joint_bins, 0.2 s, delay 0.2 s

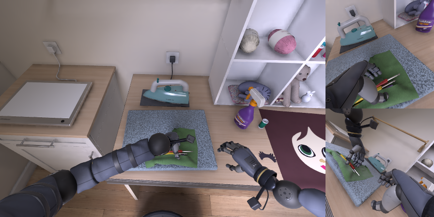R joints -12 75 -46 119 99 23 -46, 380 -257 828, 42 27 -87, 77 40 50, 54, tips 15 12 124, 21 81 125, 4 81 125, -13 81 122, -28 83 109. L joints 30 15 -67 99 13 -71 76, 434 -68 789, -17 -32 -93, -99 3 16, 55, tips 15 -12 125, 21 -81 125, 4 -83 125, -13 -80 122, -27 -82 109. Torso joints 741. Base. Head 0 50. Camera 127 0 1447, 64 0 -77, 0 -100 0

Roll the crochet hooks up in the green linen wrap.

128 128 128 128 128 128 128 145 128 128 128 128 128 128 128 128 128 128 128 128 128 128 128 129 128 128 126 129 129 127 111 128 126 128 128 129 128 128 131 128 128 130 128 128 130 128 128 128 128 128 128 128
